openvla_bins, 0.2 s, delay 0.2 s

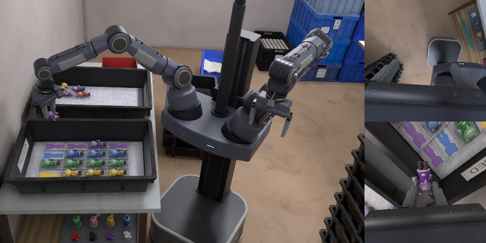R -569 -36 1701, -10 76 64, -51 51 -69, 30. L 299 18 1399, -9 80 59, -86 -36 35, 110. Base. Camera 1184, 9 -80 -59

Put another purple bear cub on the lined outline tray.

124 159 140 135 97 101 52 128 128 128 128 128 128 255 128 128 128
